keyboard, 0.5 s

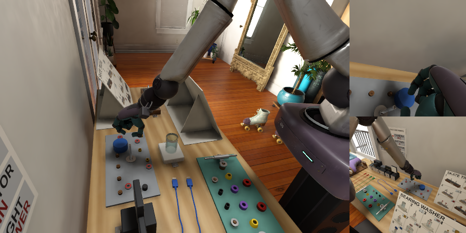R -126 435 509, -2 100 0, -98 -2 22, 12, tips 17 28 107, 17 66 108, 6 44 75, -10 40 66, -22 39 60. Base. Camera 562, 4 56 83, 100 -8 0

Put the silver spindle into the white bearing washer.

> f46 w1 i1
